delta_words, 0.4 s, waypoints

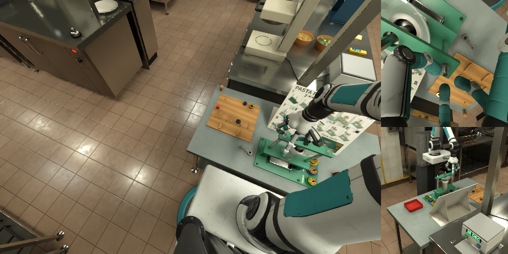R 441 622 299, 0 100 -2, -69 1 73, 28, tips 0 -21 132, 112 -36 130, 14 19 133, -13 18 133, -111 -36 131. Base. Camera 890, 0 88 47, 100 0 0

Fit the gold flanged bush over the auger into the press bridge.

R up 20 tipaway 1 close 4t500500500i499501501m498497500r501498500l499500499 B500500500
